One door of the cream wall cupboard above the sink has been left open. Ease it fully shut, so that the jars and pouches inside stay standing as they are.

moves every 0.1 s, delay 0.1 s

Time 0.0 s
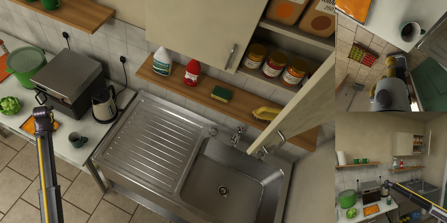C557 R360811408500600500594500533040e366771385

hold
R500498500
R500493500e500493500
R500486500e500486500
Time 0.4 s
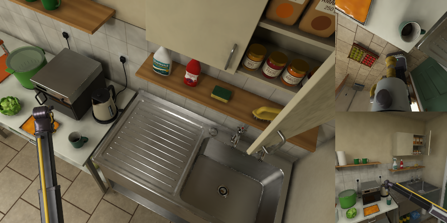C557 R360810408500600500594500533040e366770385

R500479500e500479500
R500475500e500475500
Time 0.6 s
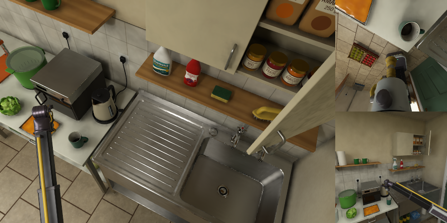C557 R360808408500600500594500533040e366768385

R500472500e500472500
R500473500e500473500
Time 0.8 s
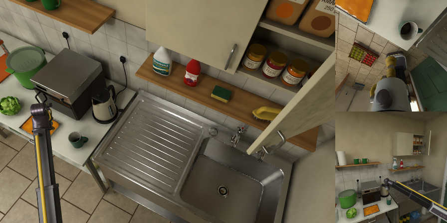C557 R360801408500600500594500533040e366760385

R500475500e500475500
R500477500e500477500
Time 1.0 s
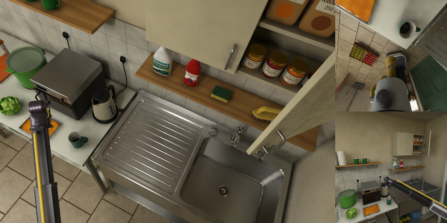C557 R360797408500600500594500533040e366757385

R500477500e500477500
R501476500e500476500
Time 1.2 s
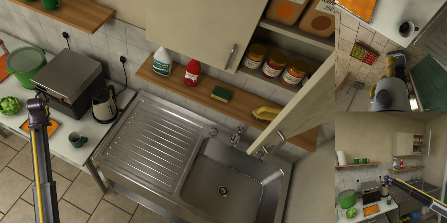C557 R360791408500600500594500533040e366750385

R501476500e500476500
R500477500e500477500
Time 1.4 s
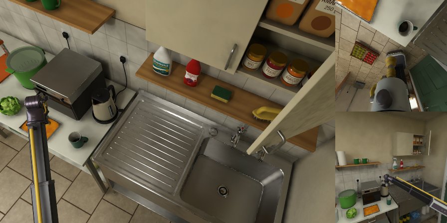C557 R360787408500600500594500533040e366748386

R500478500e500478500
R500479500e500479500
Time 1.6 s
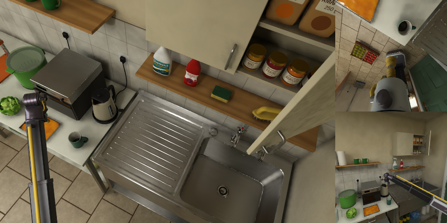C557 R360782408500600500594500533040e366743386

R500480500e500480500
R500484500e499483500
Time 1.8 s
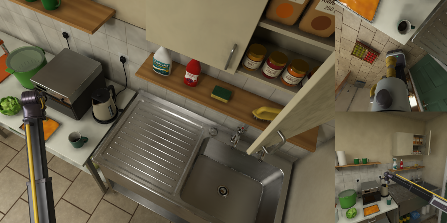C557 R360777408500600500594500533040e366737386

R500490500
hold
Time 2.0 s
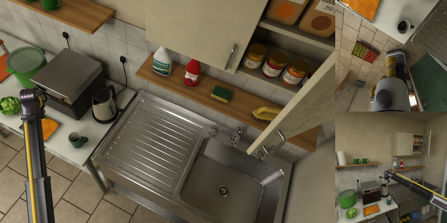C557 R360774408500600500594500533040e366734386

hold
hold
